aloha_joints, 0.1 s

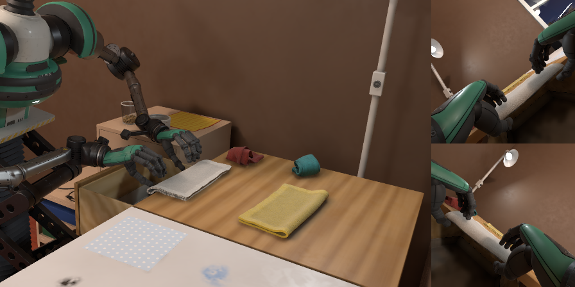R joints 39 34 -83 119 -55 -77 90, 463 -1 189, 74 7 -67, 67 7 74, 36, tips 15 21 125, 21 72 125, 4 72 125, -13 73 122, -27 74 109. L joints 33 69 -64 119 -78 -29 131, 499 139 186, 64 -38 -67, -58 34 -74, 35, tips 15 -22 124, 21 -72 125, 4 -72 125, -13 -73 121, -27 -75 109. Torso joints 167. Base. Camera 873 -1017 670, -23 92 -33, 96 26 7
[0.571, 1.198, -1.123, 2.078, -1.354, -0.501, 2.294, 0.37, 0.015, -0.022, 0.124, 0.021, -0.072, 0.125, 0.004, -0.072, 0.125, -0.013, -0.073, 0.121, -0.027, -0.075, 0.109, 0.683, 0.588, -1.443, 2.074, -0.963, -1.338, 1.569, 0.37, 0.015, 0.021, 0.125, 0.021, 0.072, 0.125, 0.004, 0.072, 0.125, -0.013, 0.073, 0.122, -0.027, 0.074, 0.109, 0.167, 0.000, 0.000, 0.000]

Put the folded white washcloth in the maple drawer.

[0.572, 1.194, -1.124, 2.074, -1.353, -0.499, 2.292, 0.38, 0.015, -0.020, 0.124, 0.021, -0.073, 0.125, 0.004, -0.074, 0.125, -0.013, -0.074, 0.121, -0.027, -0.076, 0.109, 0.684, 0.589, -1.442, 2.072, -0.961, -1.335, 1.570, 0.39, 0.015, 0.020, 0.125, 0.021, 0.074, 0.125, 0.004, 0.073, 0.125, -0.013, 0.074, 0.122, -0.027, 0.076, 0.109, 0.167, 0.000, 0.000, 0.000]
